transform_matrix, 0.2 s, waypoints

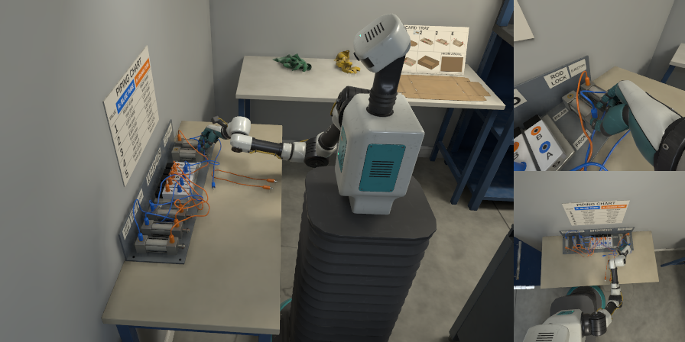R 557 -446 934, 61 18 -77, 39 -92 10, 12, tips 15 28 125, 15 66 125, 6 43 77, -10 40 66, -22 39 60. Base. Camera 283 906 1864, 2 -79 -61, -100 -4 2
matrix: 0.692 0.390 0.607 0.557 0.362 -0.916 0.176 -0.446 0.625 0.098 -0.775 0.934; gripper: 0.012; thumb: 0.015 0.028 0.125; index: 0.015 0.066 0.125; middle: 0.006 0.043 0.077; ring: -0.010 0.040 0.066; little: -0.022 0.039 0.060
base: 0.000 0.000 0.000

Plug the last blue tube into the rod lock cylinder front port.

matrix: 0.692 0.399 0.601 0.542 0.370 -0.912 0.179 -0.443 0.619 0.098 -0.779 0.974; gripper: 0.014; thumb: 0.015 0.027 0.124; index: 0.015 0.067 0.125; middle: 0.006 0.043 0.076; little: -0.021 0.039 0.060
base: 0.000 0.000 0.001
